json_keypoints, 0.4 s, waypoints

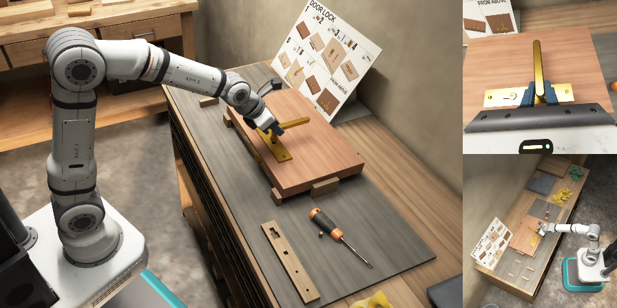R 590 -212 142, 57 -25 -78, -42 -91 -1, 18. Camera -129 -703 886, 52 49 -70, 68 -73 0
{"arm": {"points": [521.5, -181.3, 235.6, 597.8, -194.2, 141.9, 581.9, -229.0, 141.6]}}

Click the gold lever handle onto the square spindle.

{"arm": {"points": [521.0, -181.1, 219.2, 593.6, -202.4, 125.6, 585.3, -220.6, 125.4]}}
